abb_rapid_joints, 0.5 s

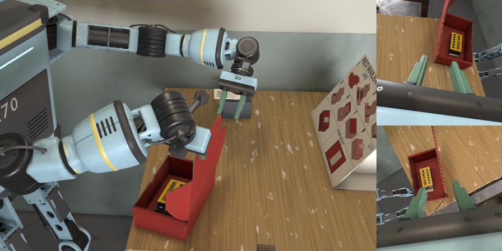R joints 92 10 -63 49 97 -87 -49, 587 -15 307, -4 55 -83, 100 -2 -6, 50. L joints 83 30 -57 29 111 -98 -90, 591 294 220, -5 -76 -64, -100 2 7, 44. Torso joints 519. Base. Camera 860 -729 917, -30 76 -58, 93 36 -1
T_ROB_R: MoveAbsJ [92.4,9.7,-63.5,49.5,97.3,-86.9,-48.7], vmax, fine, tool0;
T_ROB_R: g_MoveTo 49.8;
T_ROB_L: MoveAbsJ [83.0,30.2,-57.2,28.7,111.4,-97.9,-90.3], vmax, fine, tool0;
T_ROB_L: g_MoveTo 43.7;
Set_torso [518.6];
Set_base [0.0,0.0,0.0];

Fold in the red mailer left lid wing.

T_ROB_R: MoveAbsJ [92.8,8.1,-63.1,46.0,97.5,-86.9,-51.6], vmax, fine, tool0;
T_ROB_L: MoveAbsJ [83.6,29.5,-57.3,26.8,111.1,-98.3,-91.4], vmax, fine, tool0;
Set_base [0.0,0.1,0.0];
